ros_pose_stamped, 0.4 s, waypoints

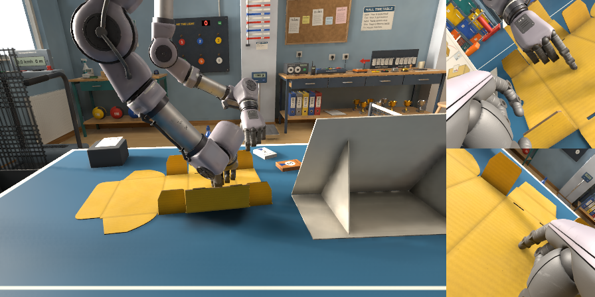R 86 -63 13, 0 1 -100, 14 99 1, 72, tips 15 -13 123, 26 104 125, 5 43 74, -11 40 66, -27 38 59. L 230 81 75, -1 -7 -100, 14 99 -7, 16, tips 16 -24 109, 23 -67 110, 5 -43 74, -11 -40 66, -27 -38 59. Base. Camera -50 -731 401, 21 91 -35, 97 -24 -4
right_pose: {position: {x: 0.0864, y: -0.0635, z: 0.0128}, orientation: {x: -0.070, y: -0.998, z: -0.005, w: 0.002}}
right_gripper: {position: 0.0718}
right_thumb: {thumb_x: 0.0150, thumb_y: -0.0130, thumb_z: 0.1226}
right_index: {index_x: 0.0258, index_y: 0.1043, index_z: 0.1246}
right_middle: {middle_x: 0.0050, middle_y: 0.0433, middle_z: 0.0745}
right_ring: {ring_x: -0.0113, ring_y: 0.0403, ring_z: 0.0662}
right_little: {little_x: -0.0271, little_y: 0.0377, little_z: 0.0592}
left_pose: {position: {x: 0.2298, y: 0.0807, z: 0.0751}, orientation: {x: -0.068, y: -0.997, z: 0.035, w: 0.002}}
left_gripper: {position: 0.0162}
left_thumb: {thumb_x: 0.0159, thumb_y: -0.0239, thumb_z: 0.1088}
left_index: {index_x: 0.0227, index_y: -0.0669, index_z: 0.1095}
left_middle: {middle_x: 0.0050, middle_y: -0.0434, middle_z: 0.0744}
left_ring: {ring_x: -0.0113, ring_y: -0.0403, ring_z: 0.0660}
left_little: {little_x: -0.0271, little_y: -0.0376, little_z: 0.0590}
base: {forward: 0.0000, left: 0.0000, turn_left: 0.000}

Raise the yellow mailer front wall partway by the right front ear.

right_pose: {position: {x: 0.0857, y: -0.0654, z: 0.0033}, orientation: {x: -0.070, y: -0.998, z: 0.001, w: -0.001}}
right_gripper: {position: 0.0566}
right_thumb: {thumb_x: 0.0160, thumb_y: -0.0037, thumb_z: 0.1248}
right_index: {index_x: 0.0250, index_y: 0.0909, index_z: 0.1280}
right_middle: {middle_x: 0.0050, middle_y: 0.0437, middle_z: 0.0736}
right_ring: {ring_x: -0.0113, ring_y: 0.0402, ring_z: 0.0655}
right_little: {little_x: -0.0271, little_y: 0.0371, little_z: 0.0595}
left_pose: {position: {x: 0.2304, y: 0.0808, z: 0.0601}, orientation: {x: -0.068, y: -0.997, z: 0.035, w: 0.001}}
left_gripper: {position: 0.0082}
left_thumb: {thumb_x: 0.0150, thumb_y: -0.0284, thumb_z: 0.1088}
left_index: {index_x: 0.0214, index_y: -0.0588, index_z: 0.1095}
left_middle: {middle_x: 0.0050, middle_y: -0.0433, middle_z: 0.0737}
left_ring: {ring_x: -0.0112, ring_y: -0.0404, ring_z: 0.0660}
left_little: {little_x: -0.0270, little_y: -0.0376, little_z: 0.0589}
